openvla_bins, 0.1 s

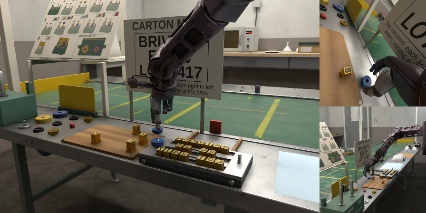R -7 45 717, 1 97 25, -10 -25 96, 39, tips 13 14 104, 20 65 105, 5 65 105, -8 34 55, -18 33 50. Base. Camera 242, -1 -97 -24

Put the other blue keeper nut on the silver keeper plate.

128 131 129 128 128 128 123 128 128 128 128 128 128 128 128 128 128 128 128 128 128 128 128 128 128
